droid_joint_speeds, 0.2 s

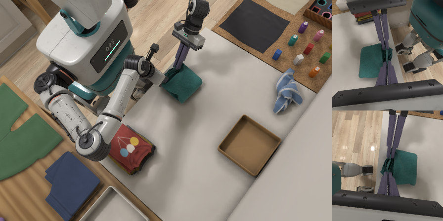R joints 101 21 -89 123 -90 70 26, 324 58 55, 11 36 -93, 98 -21 3, 3. L joints 86 68 -79 125 -63 71 -49, 342 139 57, -9 -57 -82, -98 20 -3, 4. Torso joints 218. Base. Camera 692 -330 1065, -26 25 -93, 85 52 -10

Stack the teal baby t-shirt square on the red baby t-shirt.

[0.03, 0.00, 0.04, -0.03, 0.06, 0.03, -0.03, 1.00, 0.04, -0.02, 0.03, -0.03, 0.04, 0.04, 0.02, 0.98, 0.001, 0.000, 0.000, 0.00]
